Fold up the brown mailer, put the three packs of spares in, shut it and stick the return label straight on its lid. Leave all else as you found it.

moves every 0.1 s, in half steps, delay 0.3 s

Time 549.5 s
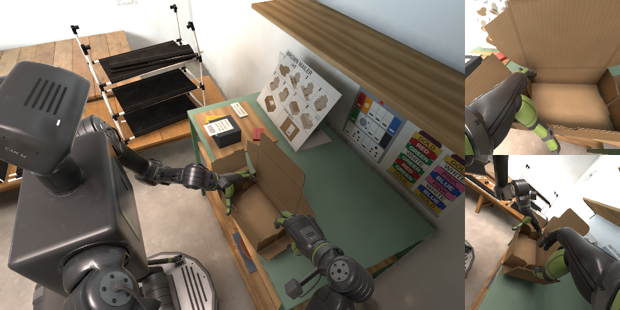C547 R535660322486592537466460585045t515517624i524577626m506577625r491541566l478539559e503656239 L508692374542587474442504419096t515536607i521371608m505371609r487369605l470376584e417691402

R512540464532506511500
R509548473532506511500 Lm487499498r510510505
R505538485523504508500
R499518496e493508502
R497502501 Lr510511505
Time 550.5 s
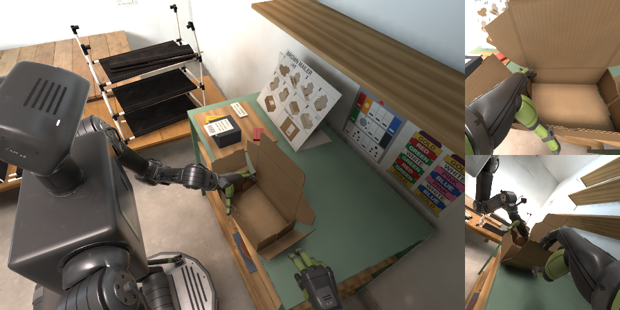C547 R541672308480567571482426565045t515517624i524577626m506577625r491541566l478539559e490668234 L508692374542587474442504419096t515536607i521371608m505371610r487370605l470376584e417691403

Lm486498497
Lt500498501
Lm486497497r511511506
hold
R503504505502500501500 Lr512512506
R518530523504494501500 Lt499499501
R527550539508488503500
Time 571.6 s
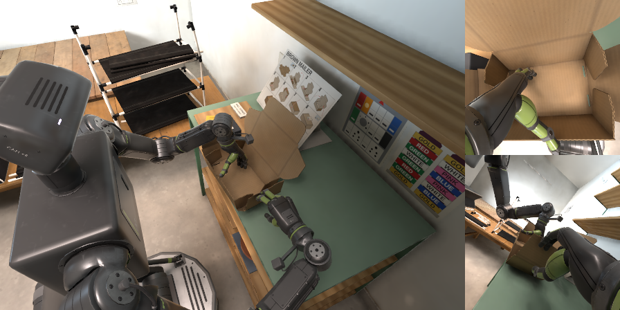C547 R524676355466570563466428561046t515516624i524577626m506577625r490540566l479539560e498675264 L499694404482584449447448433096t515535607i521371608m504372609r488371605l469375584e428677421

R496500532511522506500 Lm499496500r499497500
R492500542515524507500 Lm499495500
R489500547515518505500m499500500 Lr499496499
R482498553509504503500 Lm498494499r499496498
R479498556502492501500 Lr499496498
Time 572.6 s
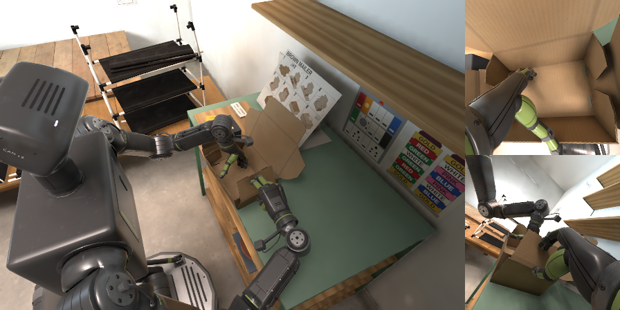C547 R519675372469563571475422558046t515516624i524577626m506577625r490540566l479539560e493680273 L499694403483586451446451432096t515535607i521371608m504373610r488372607l469375584e427677422

R494524517472498484500
R497514509482500490500i500499499 Lm499492497r499496497
R499506504m501499500 Lm499491497r499499500
Lr500503502
Lm498490497
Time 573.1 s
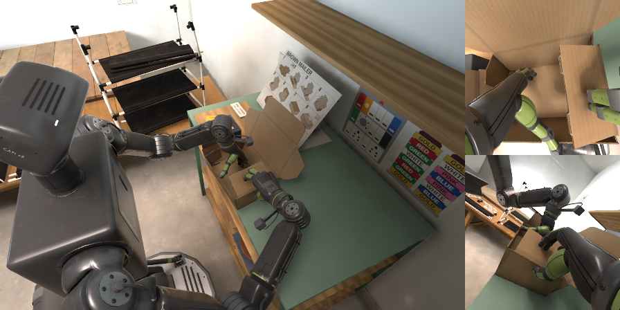C547 R516681379472582550460443571047t515516624i524578626m506578625r490540566l479539560e502672280 L499694403483586451446451432096t515535607i521371608m504373610r487367604l469375584e427677422

Ri500500501m500497501 L496512499r501504503
R497500497501500503500 L494488498492500504500m498489496r501504503e501486515
R496498494505500504500m500496500 L491460501494502500500m498489496r501504502e503468537
R497498495 L487432508500506487500m500497499r500501500e488454555
L479420514506508475500m501506502r500499499e468450563
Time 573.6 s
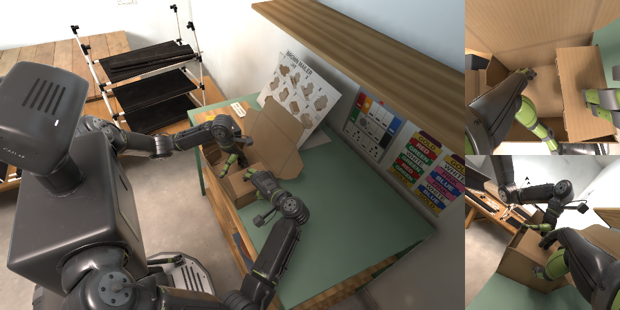C547 R516681379473583548459445572047t515516624i524577625m506579626r490540566l479539560e502671280 L498693403483585451446450432096t515535607i521371608m503367608r488370605l469375584e427676423

L478432522507510466500m501508503e444450566
Rm500497500 L482454530505514466500m501506502e430462553
L487476538505514466500e421480535
L490488543505514466500
Rm499499500 L491494546503514465500
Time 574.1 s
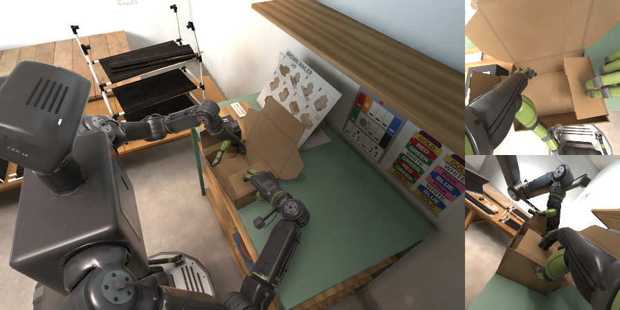C547 R515681379472582550460443571045t515516624i524577626m507576625r490540566l479539560e502672279 L495678409498590456431467435096t515535607i521371608m503370609r488370605l469375584e416664439

L491494546503514465500
L493496546503514465500
Rm500500499 L496496543504512468500
L498498525503508480500
L500498506
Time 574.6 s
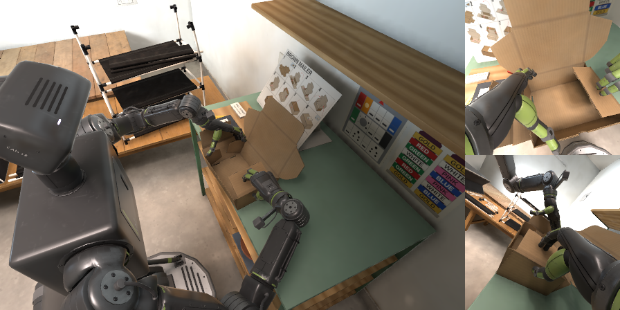C547 R515681379472582550460443571045t515516624i524577626m506576625r490540566l479539560e502672279 L494676420519589458418491444096t515535607i521371608m504370609r488370605l469375584e397661442

Rm500501501
hold
hold
hold
hold
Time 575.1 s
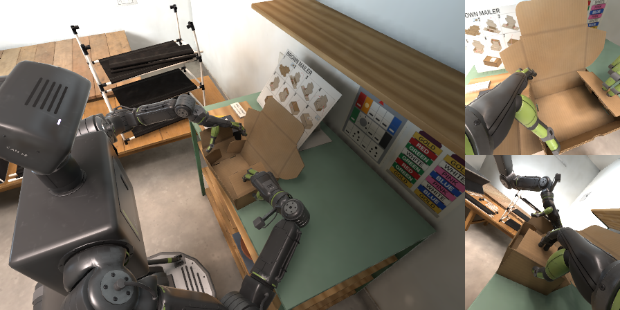C547 R515681379472582550460443571046t515516624i524577626m506576625r490540566l479539560e502672279 L494676425527587458415502448096t515535607i521371608m504370609r488370605l469375584e388660442

Rm500502501 L499498496
hold
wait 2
Rm500502500
L499508497
Rm501503500 L496528499499500502500
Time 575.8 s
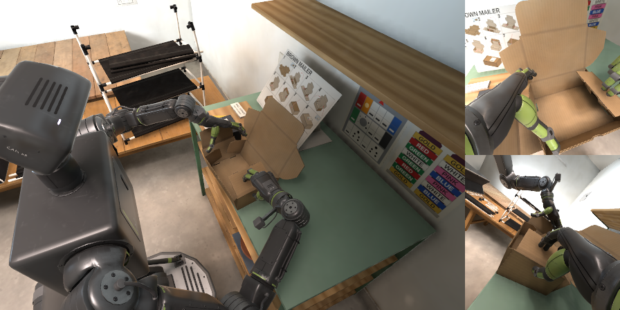C547 R515681379472582550460443571046t515516624i524577626m506577625r490540566l479539560e502672279 L494676424527587458415502448096t515535607i521371608m504370609r488370605l469375584e388660442

L496544499497500503500
L496546499496500505500
Rm500499500 L498536499496500507500
L500524500494500511500
Rm499498500 L495514496494502511500r500501501
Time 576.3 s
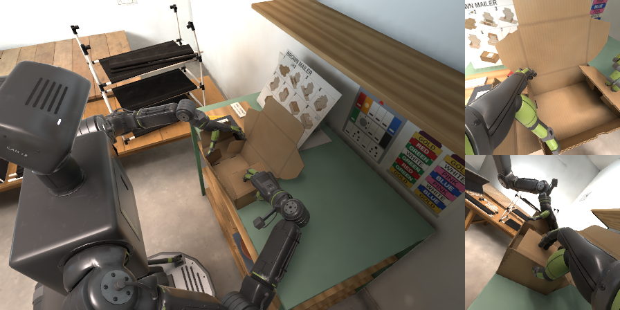C547 R515681379472582550460443571047t515516624i524577626m507579625r490540566l479539560e502672279 L493683425526586457415499448096t515535607i521371608m504370609r488369605l469375584e386662440

Ri500500499 L483512488496504507500
L474510483496508507500m497501501
L469510479494510511500r501503502
Ri500501500m500499500 L472512482494508511500m495503502r502504503
L483514488496504505500m495504503
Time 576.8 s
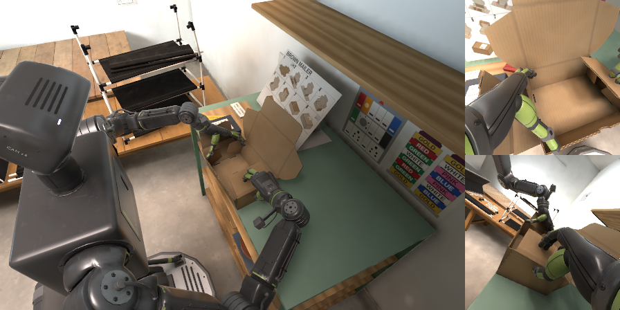C547 R515681379472582550460443571046t515516624i524577625m506578625r490540566l479539560e502672279 L491687424520586453414493450096t515535607i521371608m507368608r486368604l469375584e387662440

Ri500500501 L492520493501502496500m494505503r504505504
L492526493507500485500m494506503r505506504
L496528488505494485500m493506503r505506504
L504520482501482492500r506506503
L513514479498474499500m492505503r506505503
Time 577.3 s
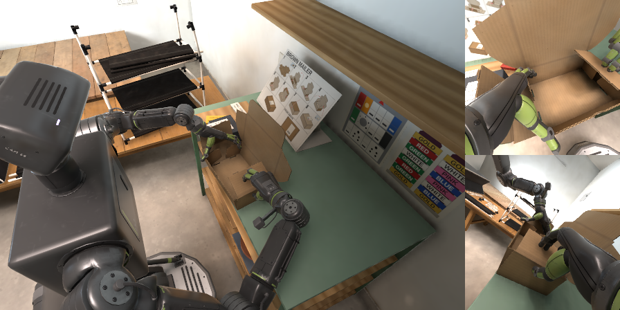C547 R515681379472582550460443571046t515516624i524578625m506577625r490540566l479539560e502672279 L487689422520587455412496453096t515536607i521371608m508368608r485368604l469375584e382660440

Rm500500501 L518514478497470501500m492504502
L520514479497468501500t498498501m491503502r507504502
R500500500 L519514481499468502500
L520514484500468500500t498498502m490501501
L522514484498468499500t498497502m489501501r507503502
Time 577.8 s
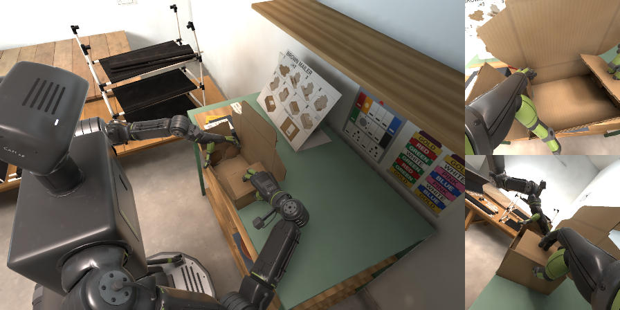C547 R515681379472582550460443571045t515516624i524577626m506577625r490540566l479539560e502672279 L490690419534587463422504438096t516537606i521371608m507373610r485371606l469375584e380669433

Rm501501501 L519514487498474499500m489500500r508503501
Lt498497502m489499499
Rm501501500 Lm488499499r509503501
Rm500501500 Lt500497503r509502501
Lt500497503m488498499
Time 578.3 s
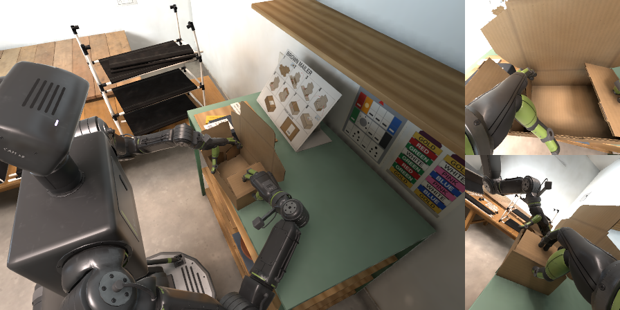C547 R515680379472582550460443571046t515516624i524577626m506577626r490540566l479539560e502672279 L494690416541587471438503422096t514537606i521371608m506373611r486371606l469375584e390680424

Lm487498498r510503501
L504516499t500497503r510503501
R501506503492500497500m500502500 L502514501
R501514504480498489500 L499512502501502498500m487498498r511503501
R498518506472498484500 L499512502501504498500t500497502m486498498
R498516506470500484500 L499512502
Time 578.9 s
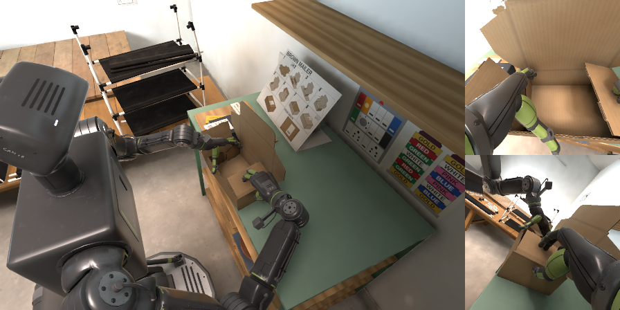C547 R515680379472582550460443571046t515516624i524577626m506577625r490540566l479539560e502672279 L494690416541587471438503422096t514536607i521371608m506372610r486370606l469375584e390680424

R499516504470500484500m500499500 Lr512504501
R499516504468500481500 L500510500t497496502
R499514504468500483500t500502500i500498500 Lt496496502m486500498r513504501
R499514504468500483500t500508499i500496499m500497500r500500498l500500499
R499514502468500483500r500500497l500500497 Lt496495503m485499498r513505501
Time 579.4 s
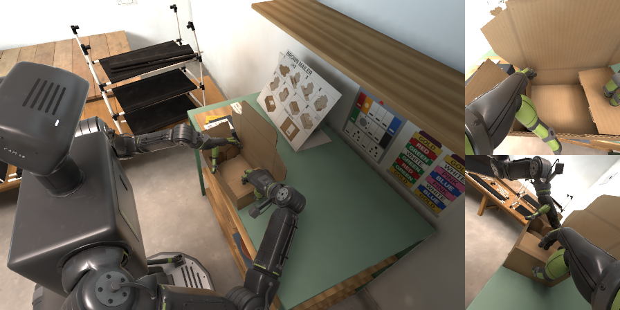C547 R515684379483594530453466581047t515516624i524577626m506579625r490540566l479539560e506666282 L494690416540587471436504423096t517536607i521371608m505370609r486370605l469375584e389679425

R499514504468500483500 Lt495495503m485499498r514505501
R499512504468500481500t500496501i500501501m500498501r500500501l500500501 Lr514505502
R496512505468500481500t500495501i500502501 Lt495495504
R499510504475500485500 Lt495494504m484499498r515505502
Ri500501500m500498500 Lr515506502
